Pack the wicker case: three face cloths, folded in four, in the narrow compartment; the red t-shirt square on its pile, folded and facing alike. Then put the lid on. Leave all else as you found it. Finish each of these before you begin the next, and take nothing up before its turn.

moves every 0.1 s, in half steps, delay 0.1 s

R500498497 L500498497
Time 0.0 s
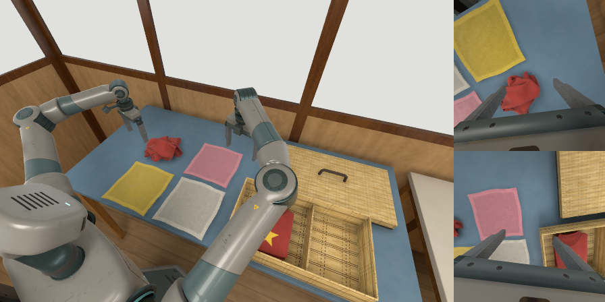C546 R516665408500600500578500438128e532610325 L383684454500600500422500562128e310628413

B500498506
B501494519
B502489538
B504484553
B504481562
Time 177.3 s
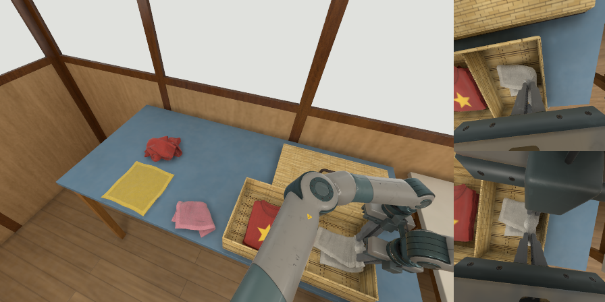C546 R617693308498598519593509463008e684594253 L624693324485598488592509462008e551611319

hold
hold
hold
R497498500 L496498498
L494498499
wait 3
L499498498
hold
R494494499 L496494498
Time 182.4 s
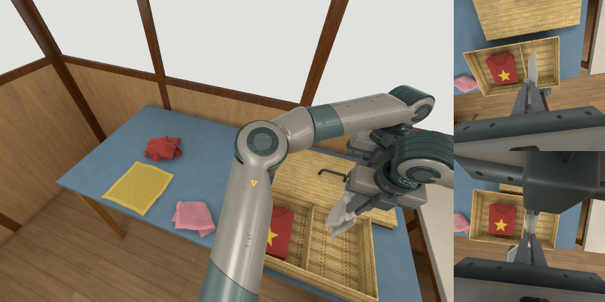C546 R586630320507598516593500463008e650558260 L592630337493599484593500462008e516575324

B503515500
B504522500
B505530500
B506537500
B507543500
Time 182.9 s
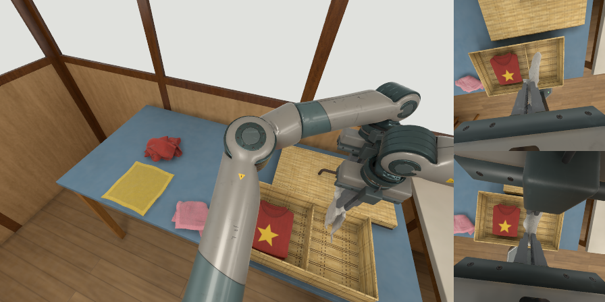C546 R577630326506598516593500463008e639558266 L584630343493599484593501462008e505576331

B508548500
B509553500
B510558500
B511563500
B511567500
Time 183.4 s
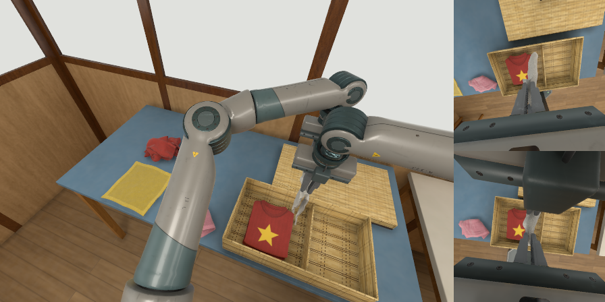C546 R553630340507598516593500463008e614558282 L560630357493599485593501462008e480575346

B512569499
B512571499
B512573500
B512574500
B512574500
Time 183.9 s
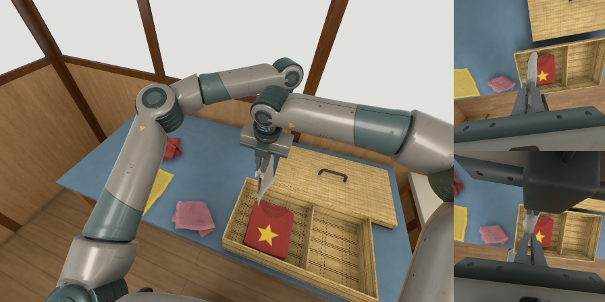C546 R521630360507598516593500462008e581558301 L527630377493599484593501462008e448575366

B512573500
B512572500
B512569500
B511566500
B511563500
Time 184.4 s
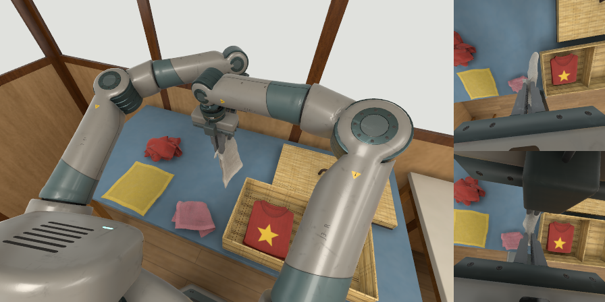C546 R491630378507598516593500462008e555558317 L497630395493599484593500462008e421575382

B510559500
B509554500
B508549500
B507543500
B506536500
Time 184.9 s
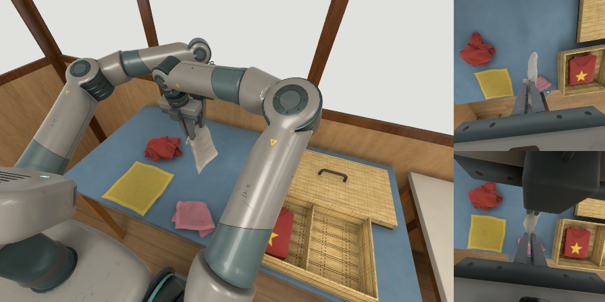C546 R465630394507598516593500462008e529558333 L471630411493599484593500462008e395575398

B505529500
B504523499
B503516499
B502509500
hold
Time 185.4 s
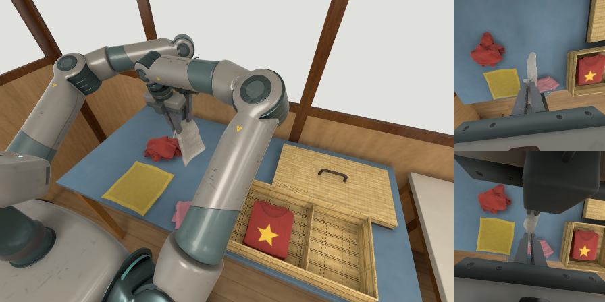C546 R452630402507598516593500462008e516558341 L459630419493599484593500462008e382575406

hold
hold
hold
hold
hold
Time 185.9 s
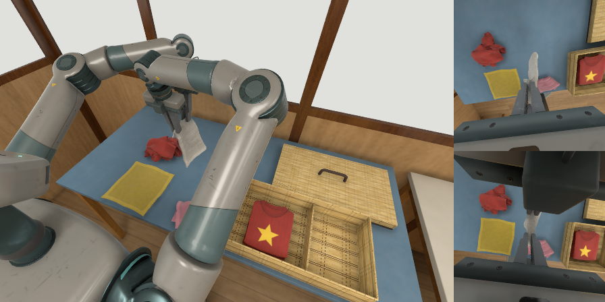C546 R452630402507598516593500462008e516558341 L459630419493599484593500462008e382575406

hold
hold
hold
hold
hold
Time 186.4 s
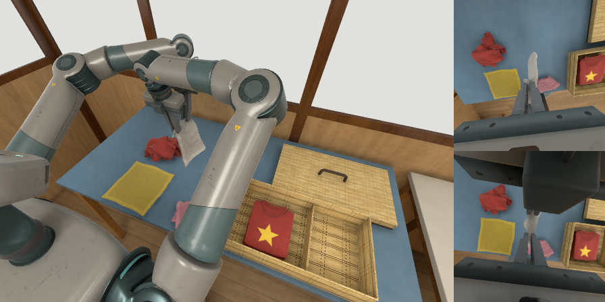C546 R452630402507598516593500462008e516558341 L459630419493599484593500462008e382575406

hold
hold
R499508498500498500500 L496508498500498500500
R496522498501496502500 L494522499501496502500
R493546500500494503500 L488546501501494502500
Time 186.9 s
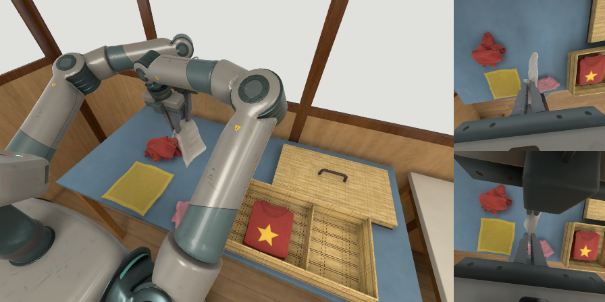C546 R452630402507598516593500463008e516559342 L458630419493599484593501463008e382576406

R491564502501490504500 L487566503501492504500
R490582503501488504500 L484584505501488504500e489540519
R488594504502486506500 L481594505502486506500e492542519
R488598501503486508500 L481596505502486506500e491542517
R487596500503486508500 L481594502502488506500e496546518
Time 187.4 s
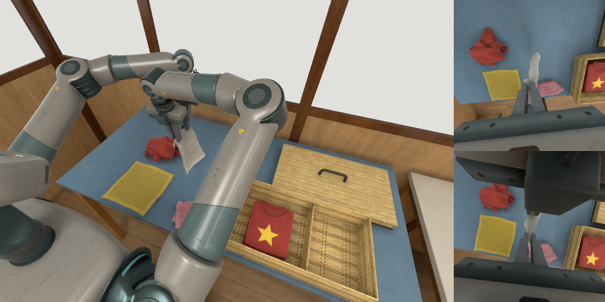C546 R450646404502599517595503470008e520568347 L455646420491598485595504470008e379584410

R492586499503488508500 L487584503502490506500e501544514
R493574498503492508500 L490574500502494506500e507540512
R500556497503496508500 L499556498502498506500e516528505
R507542492502498506500 L506542495502500506500e527524502
R517532489502502506500 L517530489502502506500
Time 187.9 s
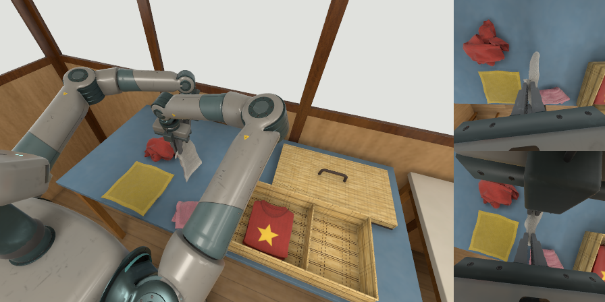C546 R449663404495598519597509476008e524578349 L453663421487598485596509475008e380590412

R525526486502502506500 L527526486502504506500
R529524485502504506500 L533526484502504506500
R533526484502504506500e539522482 L536528485502506506500
R538532484501504504500e537520482 L539532482
R539538482501504504500 L541536481502506503500
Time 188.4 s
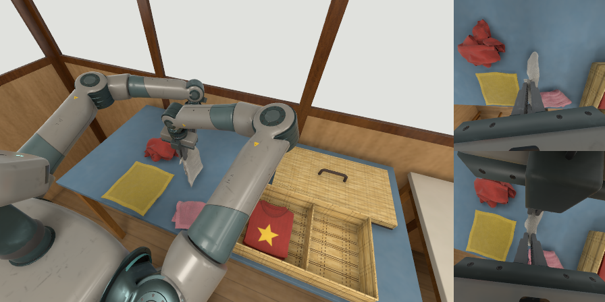C546 R454669402492598521596513475008e530581347 L459669419483598487595513472008e387593411

R544544479500504503500 L546544477
R549548478500504503500 L552548475501506502500
R553552474501506502500 L556552475501506502500e571536481
R556554475501506502500 L559554475501506502500e573536477
R556554475501506502500 L560554474
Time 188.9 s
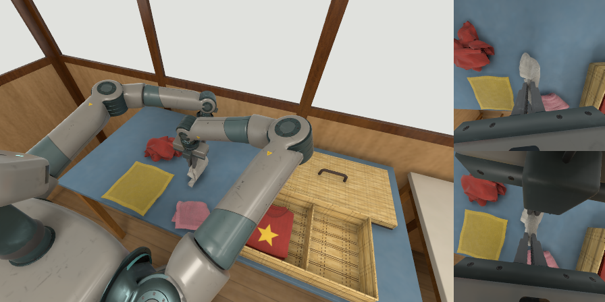C546 R465679397490597521594516471008e541588340 L470679414480597488593516468008e402601407

R556554475 L559554472501504502500
R555554476501504502500 L556554475501504502500
R553552477501504502500 L555552476503506500500
R552550475 L553550477503504500500
R550550477501504502500e537534466 L552550475503504500500
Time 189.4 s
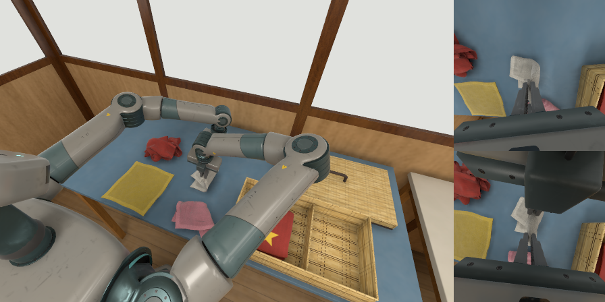C546 R477691392490597522593517468008e551597333 L483691409478597489592517465008e416610401

R550552477 L553550477501502502500
R553552477501504502500 L553554477501504502500
R553554477 L555554476
R552552475500502503500 L553554474501504502500e578550435
R549550478501502502500 L550550477504502502500
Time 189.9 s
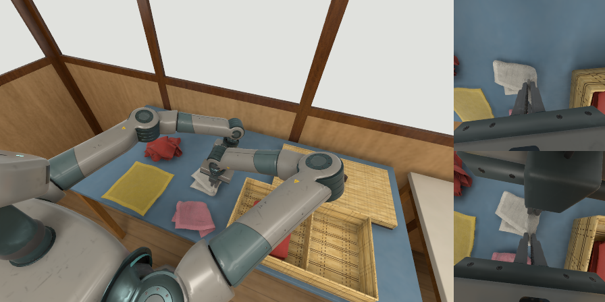C546 R489703388489597523592519466008e559604325 L495703404476597490591518463008e431620391

R547546479501502502500 L547544479504504502500
R537538482 L541534481e556572432
R527528486 L525524486e538578451
R518520491500502500500 L508516491e520574470
R512512493 L498510497
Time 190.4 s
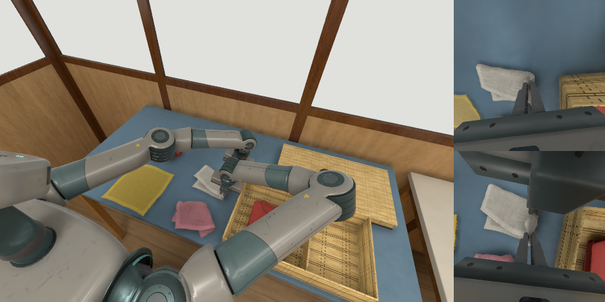C546 R497712384488596524592520466008e564610318 L504711400475596492590520462008e440633380

hold
hold
hold
hold
hold
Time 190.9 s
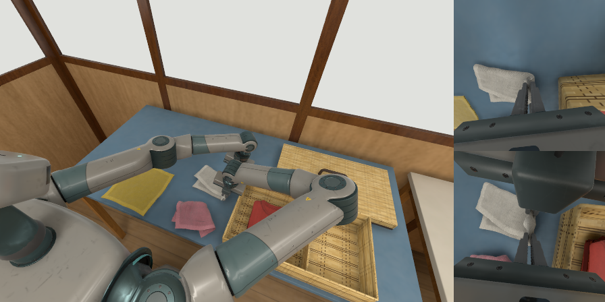C546 R499713383488596524591520465008e565611318 L504712400475596492590520462008e440636380

R497498500500500500510 L494496499500500500505
R496498501500500500505
hold
hold
hold
